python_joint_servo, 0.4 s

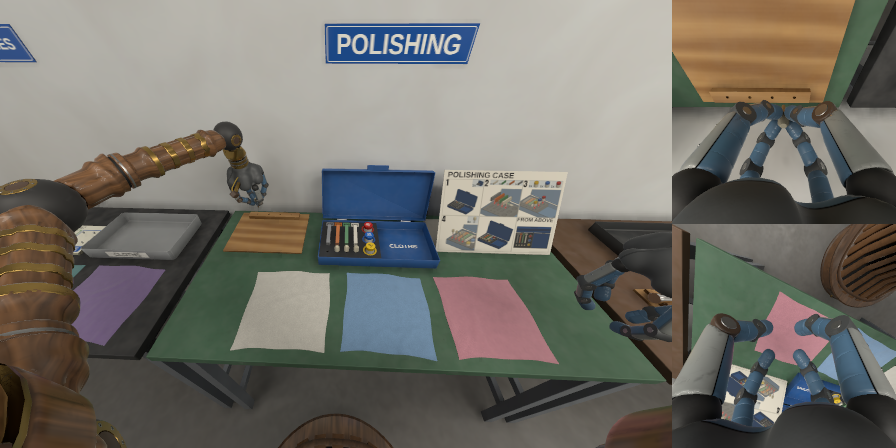R joints 107 90 -68 133 106 -106 -42, 359 -530 1079, 0 0 -100, 34 94 0, 50, tips 0 -35 179, 34 0 179, 0 34 179, -34 0 179. L joints 47 94 -91 80 87 -79 -11, 846 355 970, 21 0 -98, -70 70 -15, 13, tips 0 15 178, 16 0 178, 0 -17 178, -16 0 178. Torso joints 242. Base. Camera 119 2 1494, 75 3 -66, 4 -100 0
right.servo_j([1.861, 1.579, -1.179, 2.315, 1.847, -1.848, -0.728])
right.gripper.move(0.050)
right.move_thumb(0.000, -0.035, 0.179)
right.move_index(0.034, 0.000, 0.179)
right.move_middle(0.000, 0.034, 0.179)
right.move_ring(-0.034, 0.000, 0.179)
left.servo_j([0.829, 1.638, -1.590, 1.397, 1.521, -1.382, -0.200])
left.gripper.move(0.013)
left.move_thumb(0.000, 0.015, 0.178)
left.move_index(0.016, 0.000, 0.178)
left.move_middle(0.000, -0.017, 0.178)
left.move_ring(-0.016, 0.000, 0.178)
torso.move(0.242)
base.move(0.000, 0.000, 0.000)

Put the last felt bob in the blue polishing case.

right.servo_j([1.860, 1.580, -1.177, 2.314, 1.848, -1.848, -0.727])
left.servo_j([0.863, 1.653, -1.588, 1.605, 1.509, -1.394, -0.026])
left.gripper.move(0.000)
left.move_thumb(0.000, 0.006, 0.174)
left.move_index(0.003, 0.000, 0.171)
left.move_middle(0.000, -0.005, 0.172)
left.move_ring(-0.005, 0.000, 0.171)
torso.move(0.241)
